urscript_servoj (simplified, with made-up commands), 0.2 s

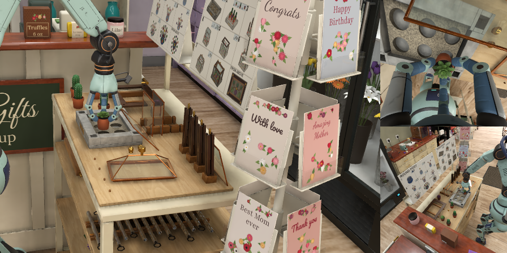R joints -8 12 123 -2 37 113, 371 54 945, 0 0 -100, -24 -97 -1, 38, tips 0 -27 146, 23 13 146, -24 13 146. Torso joints 266. Base. Camera 3 -1603 1617, 35 86 -38, 93 -35 7
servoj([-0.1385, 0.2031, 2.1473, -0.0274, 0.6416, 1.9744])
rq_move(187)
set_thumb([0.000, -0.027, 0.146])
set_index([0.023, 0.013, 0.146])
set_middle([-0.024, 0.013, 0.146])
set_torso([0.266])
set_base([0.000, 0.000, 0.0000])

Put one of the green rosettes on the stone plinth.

servoj([-0.1339, 0.2104, 2.1494, -0.0261, 0.6322, 1.9688])
rq_move(214)
set_thumb([0.000, -0.015, 0.142])
set_index([0.007, 0.005, 0.139])
set_middle([-0.007, 0.004, 0.139])
set_base([0.000, 0.000, -0.0001])
